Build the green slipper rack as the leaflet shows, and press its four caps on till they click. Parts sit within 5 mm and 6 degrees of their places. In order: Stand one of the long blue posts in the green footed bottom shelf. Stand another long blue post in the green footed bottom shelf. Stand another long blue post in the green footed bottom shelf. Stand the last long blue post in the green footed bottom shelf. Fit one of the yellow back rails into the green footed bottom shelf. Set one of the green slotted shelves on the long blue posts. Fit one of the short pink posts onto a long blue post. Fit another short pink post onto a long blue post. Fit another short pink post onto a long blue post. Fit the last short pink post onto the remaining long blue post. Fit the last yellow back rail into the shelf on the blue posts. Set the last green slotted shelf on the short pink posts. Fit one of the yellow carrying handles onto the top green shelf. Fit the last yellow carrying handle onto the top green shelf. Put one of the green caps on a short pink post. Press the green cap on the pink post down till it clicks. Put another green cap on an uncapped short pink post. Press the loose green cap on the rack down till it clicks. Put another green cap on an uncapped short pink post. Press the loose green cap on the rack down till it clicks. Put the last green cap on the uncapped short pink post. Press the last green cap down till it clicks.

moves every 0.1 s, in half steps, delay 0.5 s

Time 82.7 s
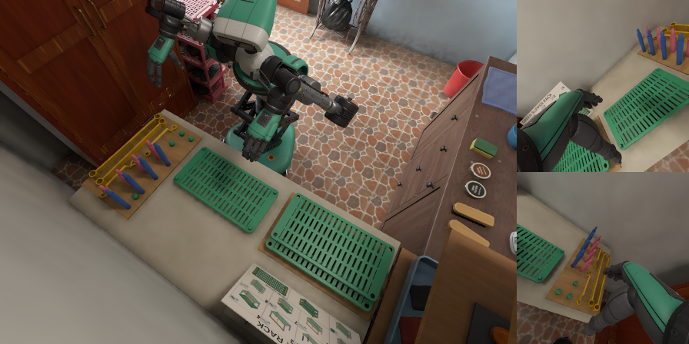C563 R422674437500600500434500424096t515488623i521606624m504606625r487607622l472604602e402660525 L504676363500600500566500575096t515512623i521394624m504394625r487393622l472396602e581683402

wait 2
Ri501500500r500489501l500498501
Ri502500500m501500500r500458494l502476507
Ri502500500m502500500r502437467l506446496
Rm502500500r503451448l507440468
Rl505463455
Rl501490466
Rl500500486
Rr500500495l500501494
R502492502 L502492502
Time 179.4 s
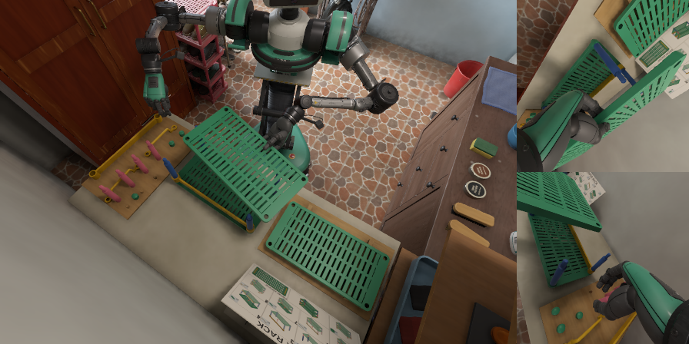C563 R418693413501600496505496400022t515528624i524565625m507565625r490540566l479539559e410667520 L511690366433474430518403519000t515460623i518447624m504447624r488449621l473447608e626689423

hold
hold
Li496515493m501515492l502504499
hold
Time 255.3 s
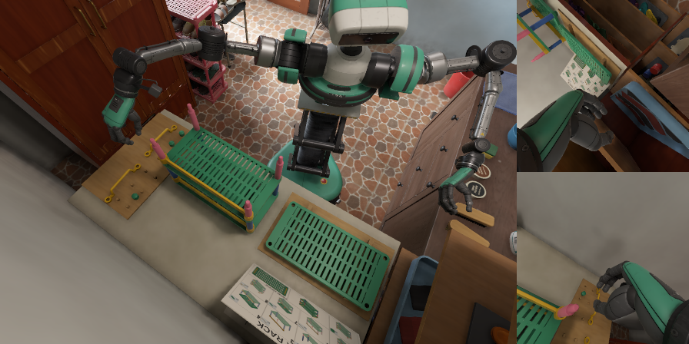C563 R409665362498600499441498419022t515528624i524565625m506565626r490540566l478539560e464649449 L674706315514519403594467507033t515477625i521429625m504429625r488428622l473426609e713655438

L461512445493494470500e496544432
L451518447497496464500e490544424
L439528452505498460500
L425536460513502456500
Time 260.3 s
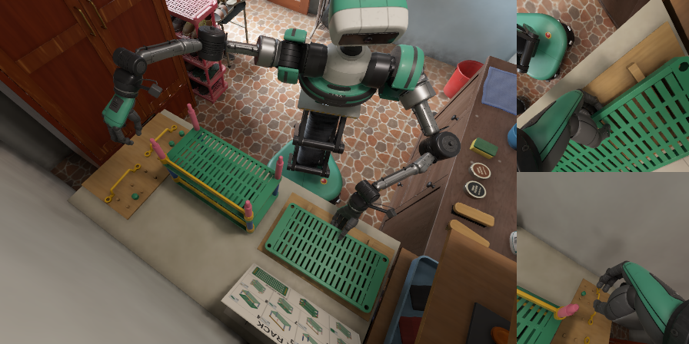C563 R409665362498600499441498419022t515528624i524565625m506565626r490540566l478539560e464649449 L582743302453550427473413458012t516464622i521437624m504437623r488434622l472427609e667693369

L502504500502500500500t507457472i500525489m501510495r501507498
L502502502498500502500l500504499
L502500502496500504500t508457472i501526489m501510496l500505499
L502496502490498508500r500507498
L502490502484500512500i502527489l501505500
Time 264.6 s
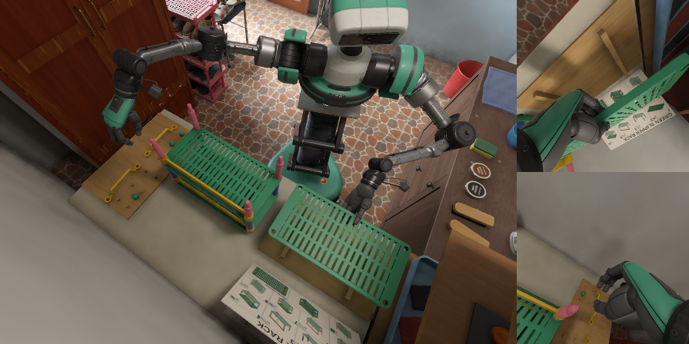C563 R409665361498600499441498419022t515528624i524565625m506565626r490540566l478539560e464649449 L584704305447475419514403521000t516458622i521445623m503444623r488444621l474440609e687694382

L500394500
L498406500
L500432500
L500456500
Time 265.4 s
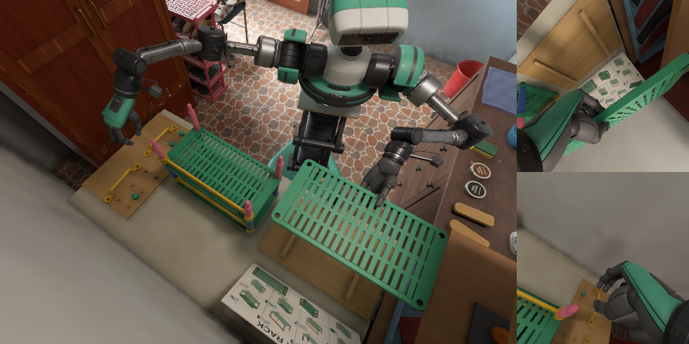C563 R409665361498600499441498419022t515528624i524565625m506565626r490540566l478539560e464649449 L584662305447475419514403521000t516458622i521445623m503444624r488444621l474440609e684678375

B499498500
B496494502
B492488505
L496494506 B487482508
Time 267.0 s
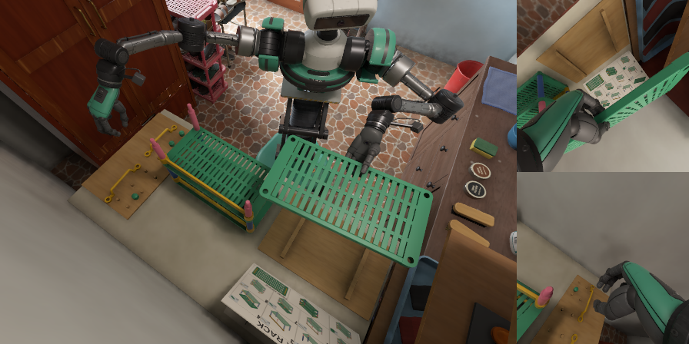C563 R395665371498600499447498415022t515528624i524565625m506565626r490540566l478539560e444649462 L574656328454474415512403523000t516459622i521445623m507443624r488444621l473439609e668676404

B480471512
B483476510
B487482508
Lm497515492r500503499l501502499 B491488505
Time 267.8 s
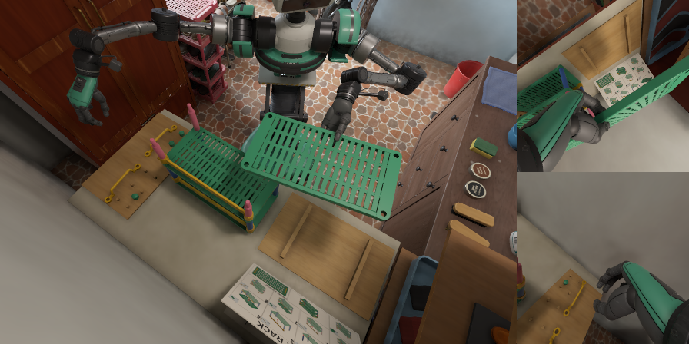C563 R378665381498600498455498411022t515528624i524565625m506565626r490540566l478539560e419649476 L560656353461474412510403524000t516459622i521445623m508443623r488443622l474440609e648676437

hold
hold
hold
hold
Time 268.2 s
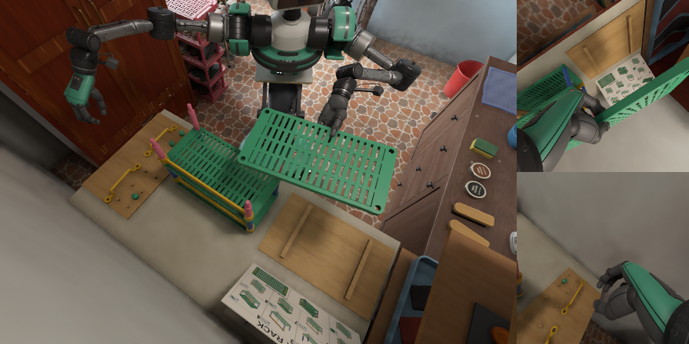C563 R377665382498600498456498410022t515528624i524565625m506565626r490540566l478539560e416649477 L559656356462474411510403524000t516458622i521445623m507443623r487444621l474441608e645676441

hold
hold
hold
L488496504i498522489m498516492r501504499
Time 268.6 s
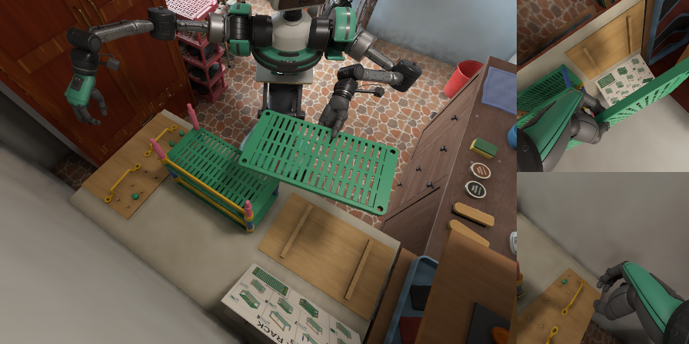C563 R377665381498600498456498410022t515528624i524565625m506565626r490540566l478539560e417649477 L559656356462474411510403524000t516458622i521445623m507443623r487443621l475440609e645676441

L474498507498502502500
L450500511498504504500
L426500514496506504500m495517490
L405500517496508504500
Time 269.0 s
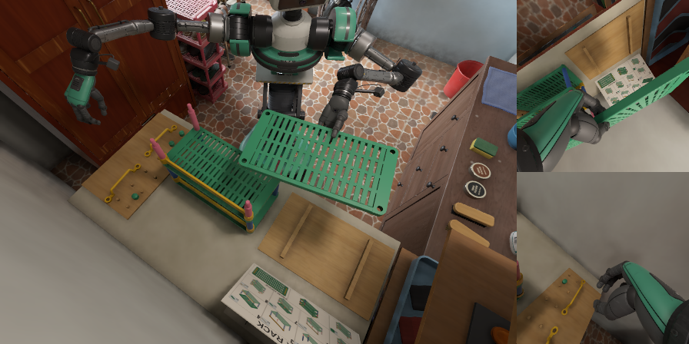C563 R377665381498600499456498410022t515528624i524565625m506565626r490540566l478539560e416649477 L559657356462474411510403524000t516458622i521445623m507443623r487443621l475440609e645676441

L395502521496510504500
L393502523496510504500t508457469m498516492
L393502521496508504500
L395502521498508504500
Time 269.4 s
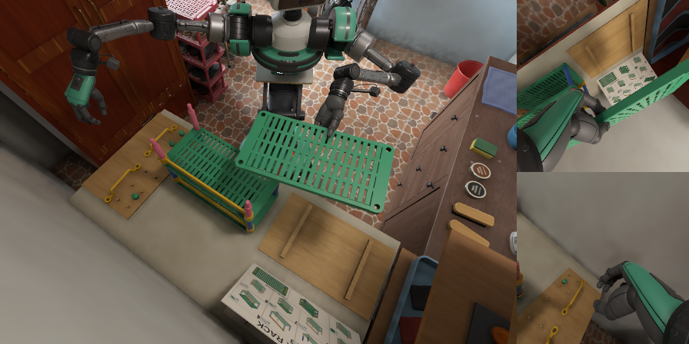C563 R377665381498600498456498410022t515528624i524565625m506565626r490540566l478539560e416649477 L555657357461474411511403523000t516459622i522445623m510443624r488443622l475439609e643676438

L395502521498508504500
L393502521496510504500
L393502521496510504500
L393502521496510504500
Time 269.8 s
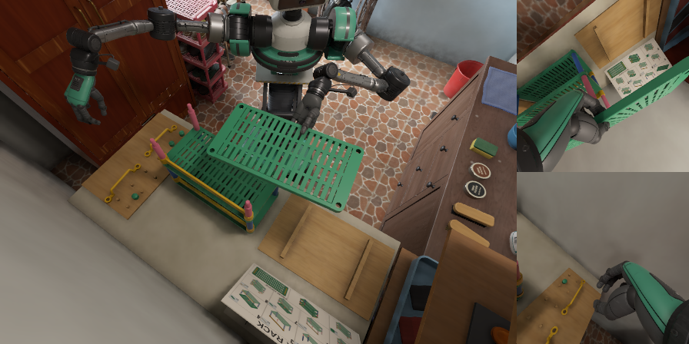C563 R377665381498600499456498410022t515528624i524565625m506565626r490540566l478539560e416649477 L534658360456473414513404524000t516458622i521445623m507443623r488444622l475440609e630677429

L397502521498508504500
L407506520498508504500
L426512516498508504500
L456516511
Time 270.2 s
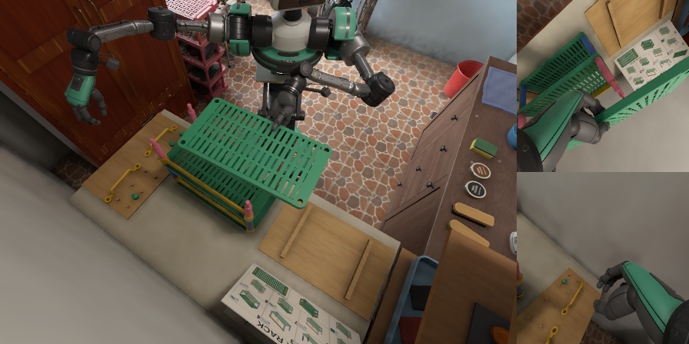C563 R377665381498600499456498410022t515528624i524565625m506565626r490540566l478539560e416649477 L513659364452472417516404523000t516459622i521445623m507443623r488444622l475440609e614677422

L482520506
hold
hold
hold
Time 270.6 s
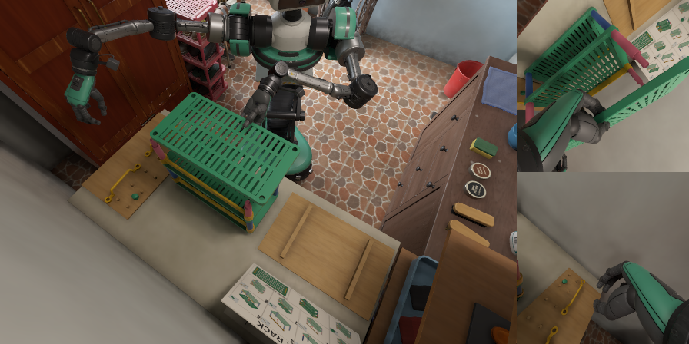C563 R377665381498600498456498410022t515528624i524565625m506565626r490540566l478539560e416649477 L492660368448471420518404523000t516459622i521445623m507443623r488444622l475440609e597676419

Lm498516491r501505498
hold
L502498500
hold
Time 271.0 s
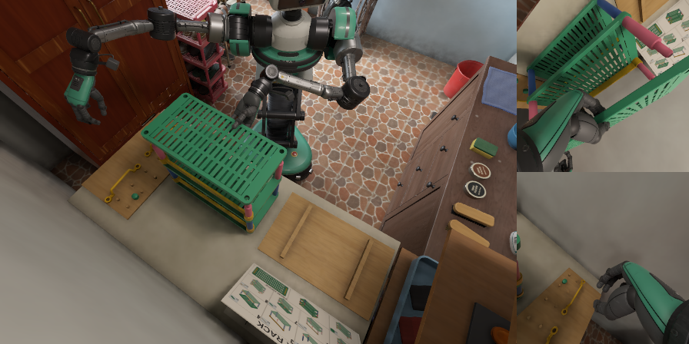C563 R377665381498600498456498410022t515528624i524565625m506565626r490540566l478539560e416649477 L486664370446470421519405523000t516459622i521445623m507443623r488444622l475440609e593678419

L504498500i498521489m498517490r500504499
hold
Lm499515492
Li498522489m503510495r500504499l498500500
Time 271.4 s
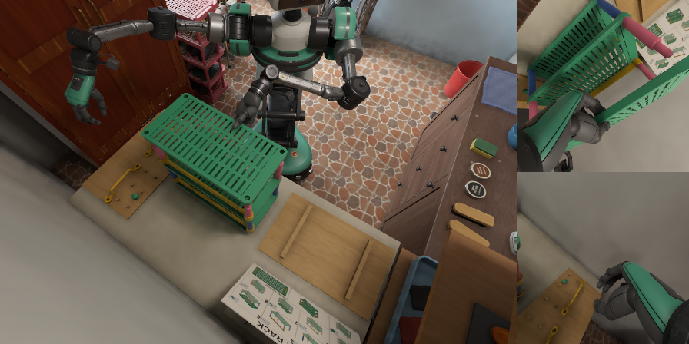C563 R377665381498600498456498410022t515528624i524565625m506565626r490540566l478539560e416649477 L486664370446470421519405523000t516459622i521445623m508443623r488444621l475440609e593678419

hold
hold
L502498502496500502500i498524488m503511495r501505498l499501500
L502500502494500500500
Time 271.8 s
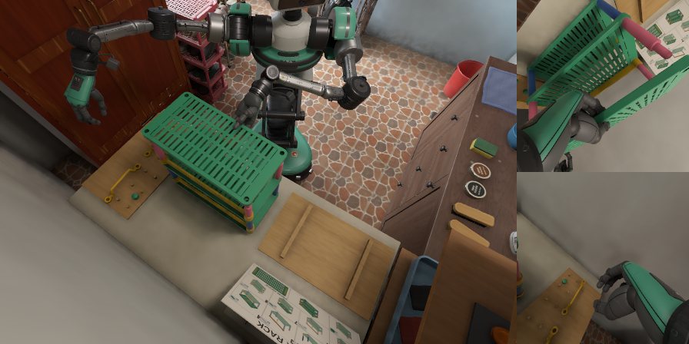C563 R377665381498600499456498410022t515528624i524565625m506565626r490540566l478539560e417649477 L486664370446470421519405523000t517458622i521445623m501444623r488445621l475440609e594678419

L502504502494498498500t506458470m502512494
L500504502494498496500m501513493l500501500
L498504504494500496500
L500502504494500496500
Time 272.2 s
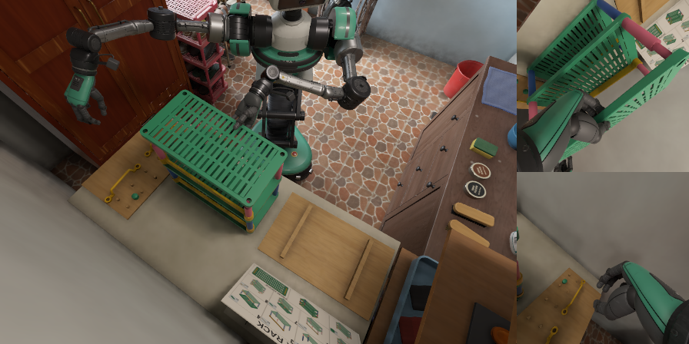C563 R377665381498600499456498410022t515528624i524565625m506565626r490540566l478539560e416649477 L486664370446470421519405523000t517458622i521444624m502444623r488445622l473440609e594678419

L502504502494500496500m503512494l500501500
L502504502492498498500
L500504502494498498500
L500502504494498498500t505458470m501513493l501502500
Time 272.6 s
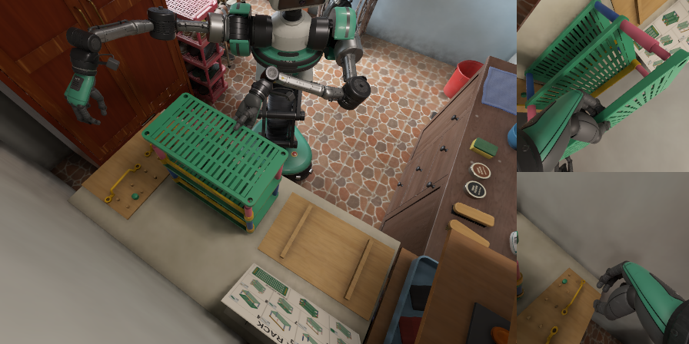C563 R377665381498600498456498410022t515528624i524565625m506565626r490540566l478539560e416649477 L486665370446470421516405525000t517458622i522444624m503444623r488446622l473441609e594678419

hold
hold
Lt505458470m503511495l500501500
hold
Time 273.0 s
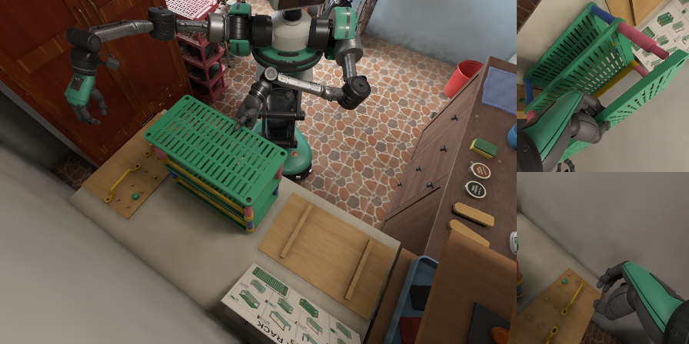C563 R377665381498600498456498410022t515528624i524565625m506565626r490540566l478539560e416649477 L486667370445470422512405528000t518458622i522444624m503444623r488446621l473442609e594678419

hold
Lt504458470m503512494l500502499
hold
L498494504
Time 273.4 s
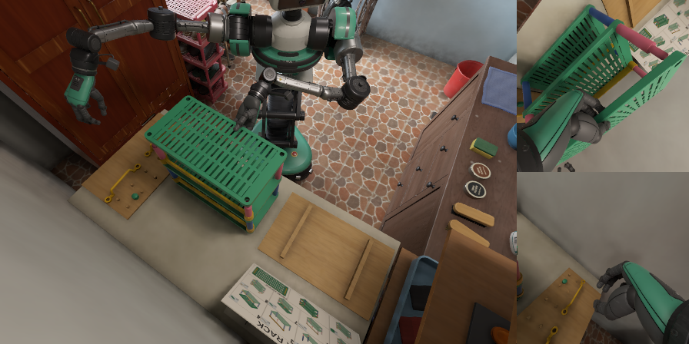C563 R377665381498600498456498410022t515528624i524565625m506565626r490540566l478539560e416649477 L486668370445470422510405530000t517458622i522444624m501445623r488447621l474444609e593678419

Lm500514492l501502500
hold
hold
L500498500t504458470m504512494r500503499
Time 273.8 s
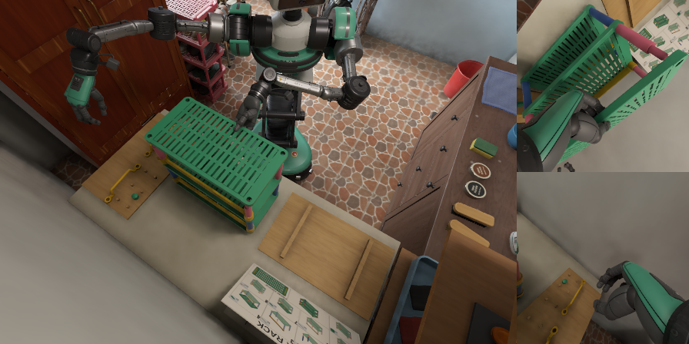C563 R377665381498600499456498410022t515528624i524565625m506565626r490540566l478539560e417649477 L486668370445470422510405530000t517458622i522444624m503444623r488446621l473444609e593678419

L500502500
L500506500
L500508500t503458470m501514493l501502499
L500508500500500504500
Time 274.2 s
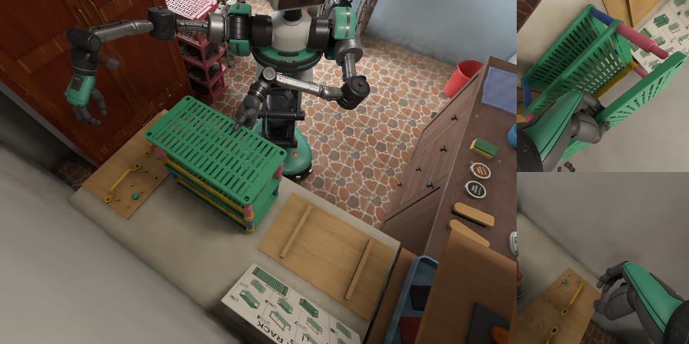C563 R377665381498600498456498410022t515528624i524565625m506565626r490540566l478539560e416649477 L486667371445470422510405530000t517458622i522444624m501445623r488447621l474444609e593677419

L500508500
L500508502m498515491
L500510502
L502510502
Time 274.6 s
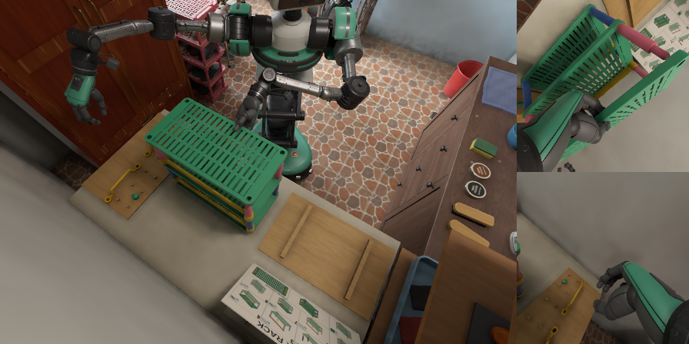C563 R377665381498600499456498410022t515528624i524565625m506565626r490540566l478539560e416649477 L486668370445470422510405530000t517458622i522444624m505444623r488446622l474444609e593678419

L502508500
L502508502
L500508502
L500508502
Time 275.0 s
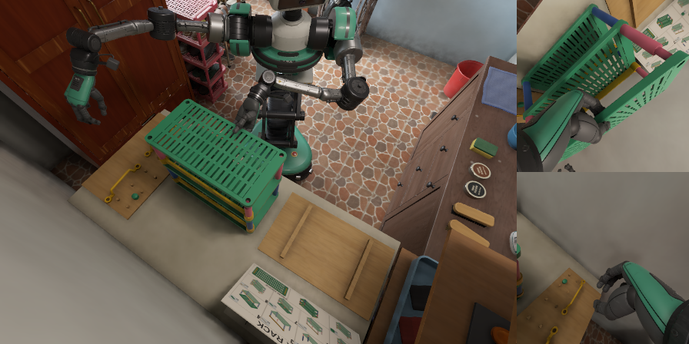C563 R377665381498600498456498410022t515528624i524565625m506565626r490540566l478539560e416649477 L486671370445470422511405529000t517459622i522445624m507444624r488446621l474444609e593679420

L500508500
L500510502m498516491r501505498l502502499
L500510502
L500508502m500514492
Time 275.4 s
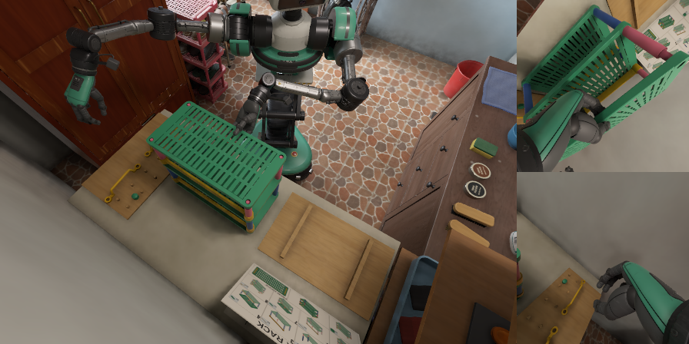C563 R377665381498600498456498410022t515528624i524565625m506565626r490540566l478539560e416649477 L486673370445470422511405529000t517458622i522445624m507444624r488446621l474444609e593680420

L502506500m504511495r501504499l500500499
L502504500
Lm502513493r500503498l499500500
hold
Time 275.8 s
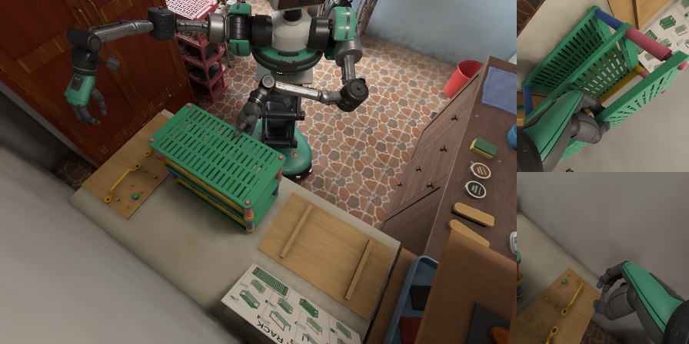C563 R377665381498600498456498410022t515528624i524565625m506565626r490540566l478539560e416649477 L486676370445470422511405529000t516458622i522445624m505444623r488446621l474444609e593682420

hold
L500500502500498498500t500474487i498513495m500508497r501503499
Lt500497499i500501500m499501500r501500500l500500499
L500500502498500500500t500501500i501499500m499499500r500499500l500499500
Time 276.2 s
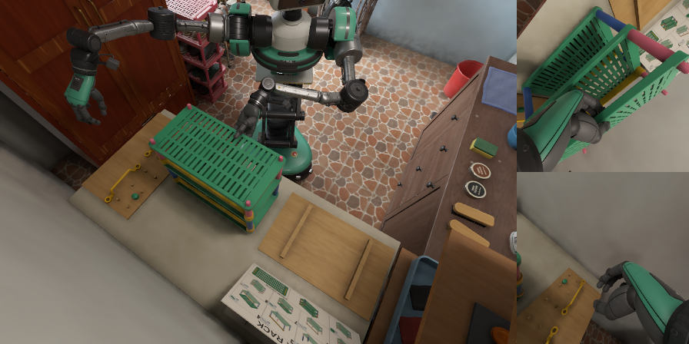C563 R377665381498600498456498410022t515528624i524565625m506565626r490540566l478539560e416649477 L486678370445470422511405529000t517458622i522444624m503444623r488446622l475443608e594683420

Li501498500m499498500r500498500l500498500
Lt500501499i500498500m500497500r500497500l500497500
Lt500502499i500498500m500497500r500497500l500497500
Lt499511501i500491501m500491501r500489500l499491501
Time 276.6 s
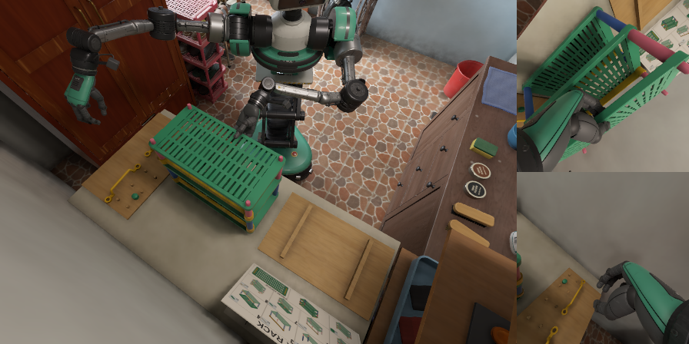C563 R377665381498600498456498410022t515528624i524565625m506565626r490540566l478539560e416649477 L486678370445471422510405528000t517459622i521444624m505444623r488446621l474443608e593682420

Lt499516501i500485501m500487501r500489500l499489501
Lt499513502i499489501m500491501r500488500l499489501
Li499496500m500495501l499494500
Lr499496500l499497500
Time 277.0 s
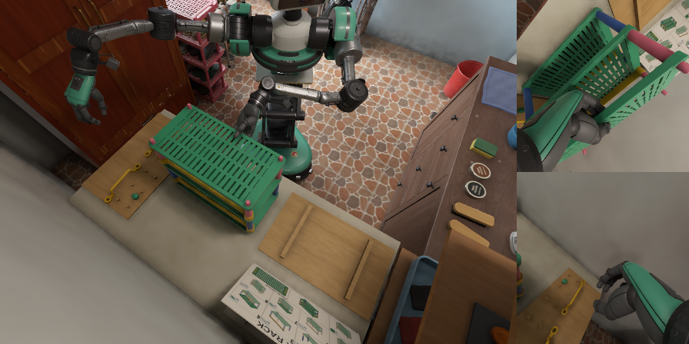C563 R377665382498600498456498410022t515528624i524565625m506565626r490540566l478539560e416649477 L486678370445470422510405529004t517461623i522442624m504442624r488444621l475441608e593682420

hold
L504500504
L510500514
L517500526
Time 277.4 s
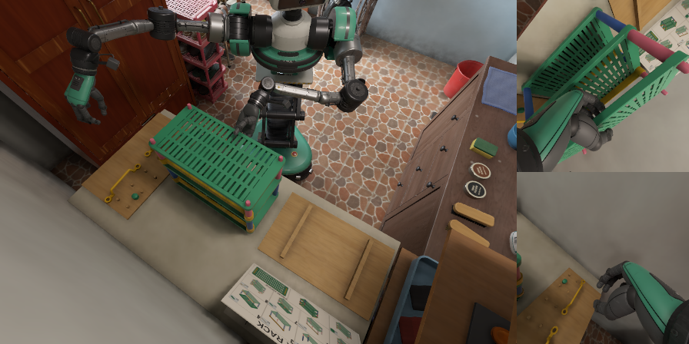C563 R377665382498600498456498410022t515528624i524565625m506565626r490540566l478539560e416649477 L486678370445470422510405529031t516475624i522429625m504430625r488432621l474429609e593682420

L525500537
L531500543
L531496545
L531482547
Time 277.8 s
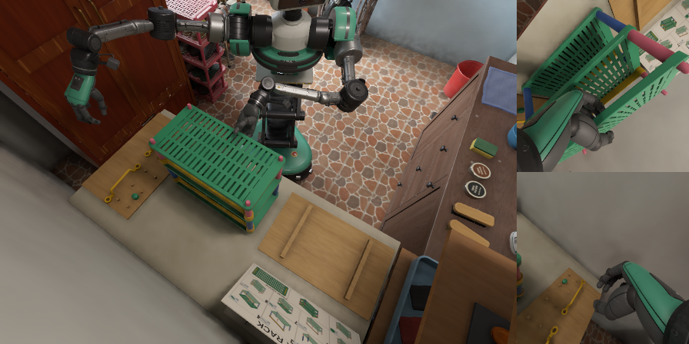C563 R377665382498600498456498410022t515528624i524565625m506565626r490540566l478539560e416649477 L486678371445470422510405529034t515478624i521429625m504429625r487428621l473426609e594683420

L533456551
L533426551
L529398543
L514384518
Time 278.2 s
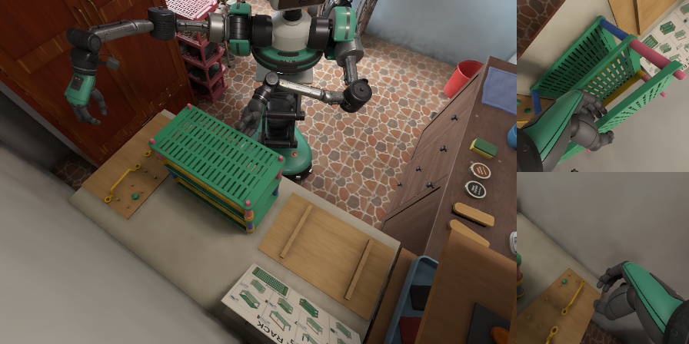C563 R377665382498600498456498410022t515528624i524565625m506565626r490540566l478539560e417649477 L490678377445470422510405529034t515478624i521429625m504429625r487428621l473426609e598683420

L488380482
L471402457
L469442457
L481482471
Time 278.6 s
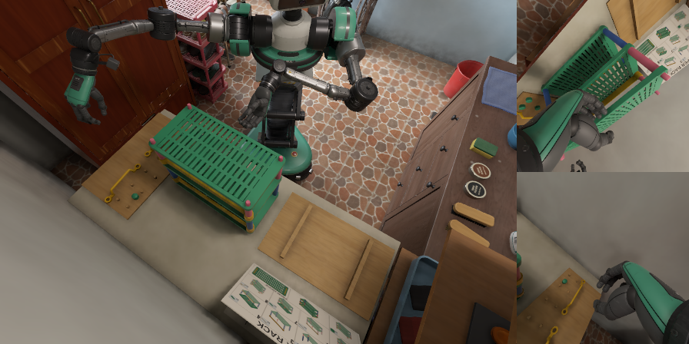C563 R377665381498600498456498410022t515528624i524565625m506565626r490540566l478539560e417649477 L497671387445470422510405529034t515478624i521429625m504429625r487428621l473426609e602681420

L492510486
L500516496
L500512500
hold
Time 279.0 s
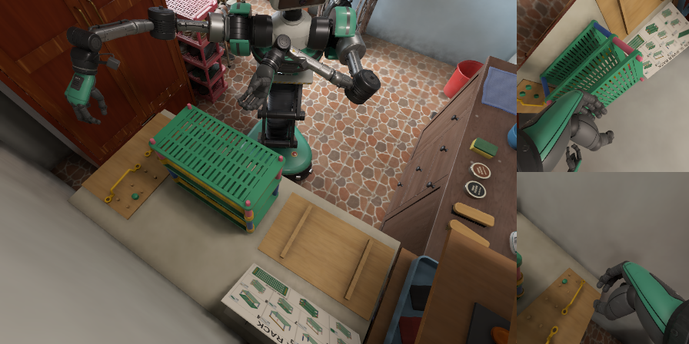C563 R377665382498600498456498410022t515528624i524565625m506565626r490540566l478539560e417649477 L496649386445470422510405529034t515478624i521429625m504429625r487428621l473426609e598669419

hold
hold
hold
hold
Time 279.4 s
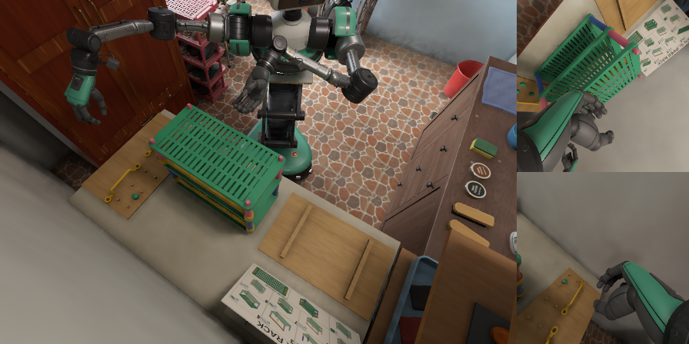C563 R377665382498600498456498410022t515528624i524565625m506565626r490540566l478539560e416649477 L494648382445470422510405529034t515478624i521429625m504429625r487428621l473426609e596669419

L502500500
L502500498
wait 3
B501502498
B505507491
